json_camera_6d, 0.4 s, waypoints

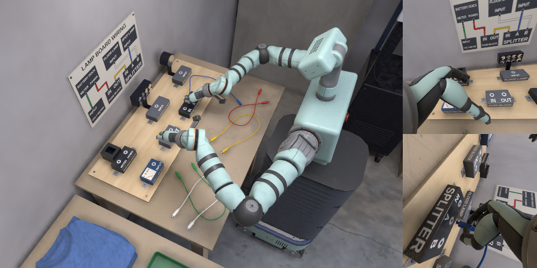R -61 -176 1540, -45 -14 88, -82 47 -34, 3, tips 15 26 91, 15 46 93, 6 38 52. L -111 6 1269, 3 1 100, 100 3 -3, 81, tips 13 10 103, 18 -89 104, 3 -89 105. Base. Camera 2120, 0 -58 -82
{"right": {"position": [-0.061, -0.176, 1.540], "rotation": [0.365, 0.871, 0.328, -0.816, 0.469, -0.337], "gripper": 0.003, "thumb": [0.015, 0.026, 0.091], "index": [0.015, 0.046, 0.093], "middle": [0.006, 0.038, 0.052]}, "left": {"position": [-0.111, 0.006, 1.269], "rotation": [0.032, -0.999, 0.010, 0.999, 0.032, -0.026], "gripper": 0.081, "thumb": [0.013, 0.010, 0.103], "index": [0.018, -0.089, 0.104], "middle": [0.003, -0.089, 0.105]}, "base": [0.000, 0.000, 0.000]}

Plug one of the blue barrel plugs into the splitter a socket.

{"right": {"position": [-0.060, -0.169, 1.550], "rotation": [0.379, 0.867, 0.323, -0.816, 0.478, -0.325], "gripper": 0.000, "thumb": [0.016, 0.043, 0.081], "index": [0.020, 0.031, 0.081], "middle": [0.006, 0.038, 0.052]}, "left": {"position": [-0.111, 0.006, 1.269], "rotation": [0.032, -0.999, 0.011, 0.999, 0.032, -0.026], "gripper": 0.081, "thumb": [0.013, 0.010, 0.103], "index": [0.018, -0.089, 0.104], "middle": [0.003, -0.089, 0.105]}, "base": [0.000, 0.000, 0.000]}
